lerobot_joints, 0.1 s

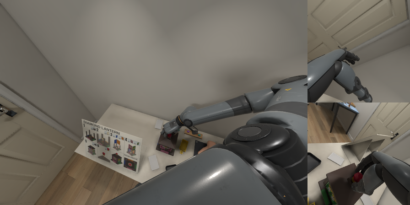R joints 32 87 -83 127 86 -19 -46, 332 -233 988, -1 -1 -100, 20 98 -1, 28, tips 16 22 124, 25 66 125, 6 67 123, -13 42 58. L joints -41 23 59 136 -88 43 -107, 370 432 1447, 84 -54 5, -53 -81 25, 96, tips 17 13 122, 29 -106 123, 6 -107 125, -18 -107 121. Torso joints 916. Base. Head -23 51. Camera 120 -30 1666, 58 -25 -78, -40 -92 0
{"right_j1.pos": 32.3, "right_j2.pos": 87.1, "right_j3.pos": -82.9, "right_j4.pos": 126.8, "right_j5.pos": 85.9, "right_j6.pos": -18.7, "right_j7.pos": -45.9, "right_grip.pos": 30, "right_thumb_x.pos": 15.6, "right_thumb_y.pos": 21.6, "right_thumb_z.pos": 123.5, "right_index_x.pos": 25.2, "right_index_y.pos": 65.7, "right_index_z.pos": 124.6, "right_middle_x.pos": 5.6, "right_middle_y.pos": 67.0, "right_middle_z.pos": 123.5, "right_ring_x.pos": -13.4, "right_ring_y.pos": 41.7, "right_ring_z.pos": 57.6, "left_j1.pos": -40.6, "left_j2.pos": 22.9, "left_j3.pos": 59.1, "left_j4.pos": 136.1, "left_j5.pos": -88.4, "left_j6.pos": 42.7, "left_j7.pos": -107.0, "left_grip.pos": 100, "left_thumb_x.pos": 16.9, "left_thumb_y.pos": 12.6, "left_thumb_z.pos": 122.0, "left_index_x.pos": 29.1, "left_index_y.pos": -106.0, "left_index_z.pos": 123.5, "left_middle_x.pos": 5.6, "left_middle_y.pos": -106.9, "left_middle_z.pos": 124.6, "left_ring_x.pos": -18.0, "left_ring_y.pos": -107.0, "left_ring_z.pos": 121.0, "t1.pos": 916.5, "forward.pos": 0.0, "left.pos": 0.0, "turn_left.pos": 0.0, "pan.pos": -23.5, "tilt.pos": 50.9}

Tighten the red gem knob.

{"right_j1.pos": 32.3, "right_j2.pos": 87.0, "right_j3.pos": -82.9, "right_j4.pos": 126.7, "right_j5.pos": 86.0, "right_j6.pos": -18.8, "right_j7.pos": -46.0, "right_grip.pos": 40, "right_thumb_x.pos": 16.6, "right_thumb_y.pos": 18.9, "right_thumb_z.pos": 123.5, "right_index_x.pos": 26.1, "right_index_y.pos": 73.0, "right_index_z.pos": 124.6, "right_middle_x.pos": 5.6, "right_middle_y.pos": 71.9, "right_middle_z.pos": 124.0, "right_ring_x.pos": -13.4, "right_ring_y.pos": 40.7, "right_ring_z.pos": 62.6, "left_j1.pos": -40.6, "left_j2.pos": 22.9, "left_j3.pos": 59.0, "left_j4.pos": 136.1, "left_j5.pos": -88.5, "left_j6.pos": 42.6, "left_j7.pos": -107.0, "left_grip.pos": 100, "left_thumb_x.pos": 16.8, "left_thumb_y.pos": 12.6, "left_thumb_z.pos": 122.0, "left_index_x.pos": 29.1, "left_index_y.pos": -105.9, "left_index_z.pos": 123.5, "left_middle_x.pos": 5.6, "left_middle_y.pos": -106.9, "left_middle_z.pos": 124.6, "left_ring_x.pos": -18.0, "left_ring_y.pos": -107.0, "left_ring_z.pos": 121.0, "t1.pos": 916.6, "forward.pos": 0.0, "left.pos": 0.0, "turn_left.pos": 0.0, "pan.pos": -23.4, "tilt.pos": 50.9}
